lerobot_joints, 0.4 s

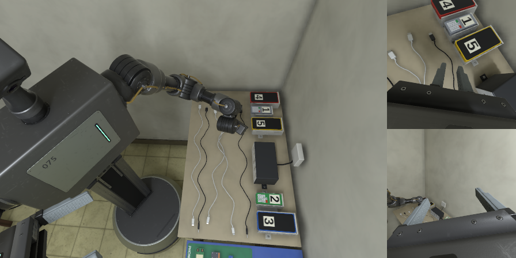R joints 100 51 -48 142 -42 -7 -71, 389 -68 746, 36 93 -7, 86 -30 41, 110. L joints -10 39 11 100 -77 -89 157, 318 603 94, 5 62 -78, 100 -9 -1, 27. Torso joints 914. Base. Camera 569 10 1104, -37 36 -86, 78 62 -7
{"right_j1.pos": 99.7, "right_j2.pos": 51.0, "right_j3.pos": -47.7, "right_j4.pos": 142.2, "right_j5.pos": -42.4, "right_j6.pos": -6.9, "right_j7.pos": -71.2, "right_grip.pos": 100, "left_j1.pos": -9.7, "left_j2.pos": 38.6, "left_j3.pos": 11.4, "left_j4.pos": 99.9, "left_j5.pos": -76.7, "left_j6.pos": -88.5, "left_j7.pos": 156.8, "left_grip.pos": 25, "t1.pos": 913.8, "forward.pos": 0.0, "left.pos": 0.0, "turn_left.pos": 0.0}

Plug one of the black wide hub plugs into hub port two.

{"right_j1.pos": 99.7, "right_j2.pos": 51.0, "right_j3.pos": -47.7, "right_j4.pos": 142.1, "right_j5.pos": -42.4, "right_j6.pos": -6.9, "right_j7.pos": -71.2, "right_grip.pos": 100, "left_j1.pos": -8.8, "left_j2.pos": 36.8, "left_j3.pos": 21.3, "left_j4.pos": 86.6, "left_j5.pos": -60.3, "left_j6.pos": -92.1, "left_j7.pos": 148.8, "left_grip.pos": 25, "t1.pos": 913.6, "forward.pos": 0.0, "left.pos": 0.0, "turn_left.pos": 0.0}
